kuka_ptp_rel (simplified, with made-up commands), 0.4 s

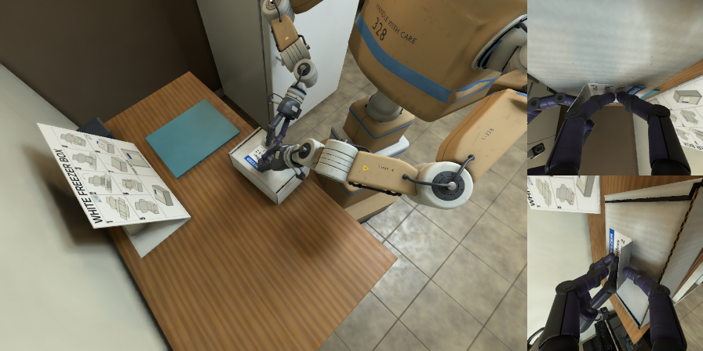R joints 66 19 -93 104 -11 -57 -86, 494 25 939, 74 46 -49, -47 -18 -86, 20, tips 0 -17 146, 0 19 148. L joints 65 24 -64 79 -52 -13 -24, 537 53 916, 37 -61 -70, 86 51 0, 0, tips 0 10 144, 0 -7 143. Torso joints 507. Base. Camera 647 437 1574, -12 -44 -89, -91 40 -8

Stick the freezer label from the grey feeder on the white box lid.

R: PTP_REL {A1 -0.10, A2 0.53, A3 2.02, A4 2.35, A5 -3.33, A6 -1.67, A7 1.63}
R: GRIP(9.2)
R: SET_index({index_x 0.0, index_y -1.2, index_z -1.5})
L: PTP_REL {A1 -0.03, A2 -0.03, A3 -0.02, A4 -0.03, A5 0.05, A6 -0.02, A7 -0.04}
L: GRIP(16.6)
L: SET_thumb({thumb_x 0.0, thumb_y 9.7, thumb_z 3.9})
L: SET_index({index_x 0.0, index_y -11.3, index_z 4.4})
